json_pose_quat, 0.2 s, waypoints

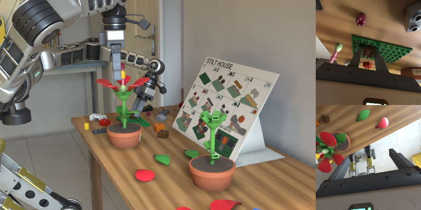R 362 -178 280, 0 0 -100, 0 -100 0, 110. L 441 274 28, -45 -12 -88, 25 -97 0, 35. Base. Camera 338 -1297 475, 12 96 -26, 99 -13 -2
{"right": {"position": [0.362, -0.178, 0.280], "rotation": [0.000, -1.000, 0.000, 0.000], "gripper": 0.110}, "left": {"position": [0.441, 0.274, 0.028], "rotation": [0.030, 0.963, 0.121, -0.238], "gripper": 0.035}, "base": [0.000, 0.000, 0.000]}

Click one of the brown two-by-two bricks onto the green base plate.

{"right": {"position": [0.362, -0.177, 0.280]}, "left": {"rotation": [0.031, 0.963, 0.121, -0.238], "gripper": 0.047}}
